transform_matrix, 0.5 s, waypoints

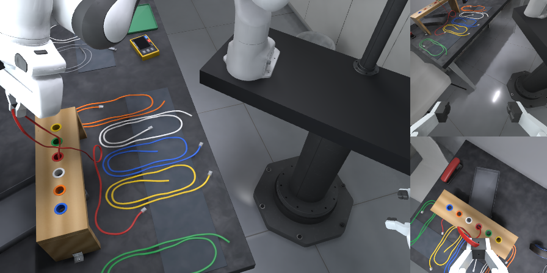R 763 -516 1083, 45 -7 -89, -14 -99 0, 0. L 479 186 934, 4 -81 -59, -98 9 -19, 80. Camera 959 20 1579, -52 -32 -79, -53 85 1
right matrix: 0.882 -0.143 0.450 0.763 -0.127 -0.990 -0.067 -0.516 0.455 0.002 -0.891 1.083; gripper: 0.000
left matrix: -0.209 -0.977 0.039 0.479 -0.581 0.092 -0.809 0.186 0.787 -0.192 -0.587 0.934; gripper: 0.080

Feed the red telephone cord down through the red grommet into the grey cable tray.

right matrix: 0.881 -0.143 0.452 0.790 -0.126 -0.990 -0.067 -0.494 0.457 0.002 -0.890 1.061
left matrix: -0.209 -0.977 0.039 0.479 -0.581 0.092 -0.809 0.186 0.787 -0.191 -0.587 0.934
